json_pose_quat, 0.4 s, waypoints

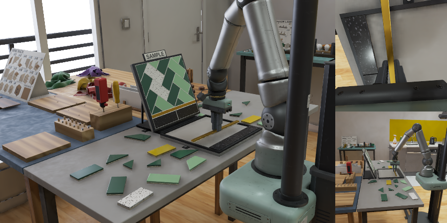R 378 -154 59, 0 0 -100, 100 -5 0, 13. Base. Camera -415 991 581, 64 -70 -31, -74 -67 -3
{"arm": {"position": [0.378, -0.154, 0.059], "rotation": [0.001, -0.726, -0.688, 0.000], "gripper": 0.013}, "base": [0.000, 0.000, 0.000]}

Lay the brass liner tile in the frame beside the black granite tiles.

{"arm": {"position": [0.346, -0.193, 0.052], "rotation": [0.001, -0.714, -0.701, 0.000], "gripper": 0.000}}
